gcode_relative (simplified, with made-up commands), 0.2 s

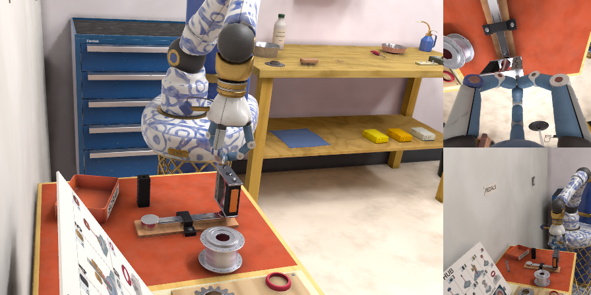R 484 213 132, 1 0 -100, -99 16 -1, 3, tips 0 -10 131, 9 4 131, -8 5 131. Base. Camera 1398 366 555, -91 -16 -39, -21 97 9

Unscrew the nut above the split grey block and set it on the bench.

G91 G1 X-11.9 Y-4.3 Z-0.2 A0.0 B0.0 C-3.7 S0.0
